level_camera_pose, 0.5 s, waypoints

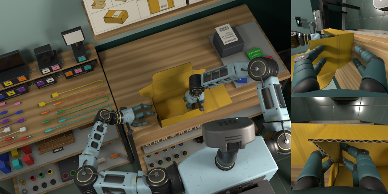R 105 1666 840, -3 100 9, -94 0 -34, 0, tips 18 -7 130, 19 7 130, -19 3 128, -19 -13 131. L -117 1591 747, 83 49 28, -46 87 -15, 72, tips 18 44 131, 19 -44 132, -19 -44 131, -19 44 131. Base. Camera 2504, -7 88 47, 100 8 0
R526916460497600509406500466000t500500500i500500500m500500500r500500500 L471898437583549528454587485072t500500500i500500500m500500500r500500500 B500500500

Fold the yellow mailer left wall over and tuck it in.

R526918460497600508406500466000t501509496i500485492m500490495r500515493 L483898442583549528454587485073t500501500i500499499m500499500r500501500
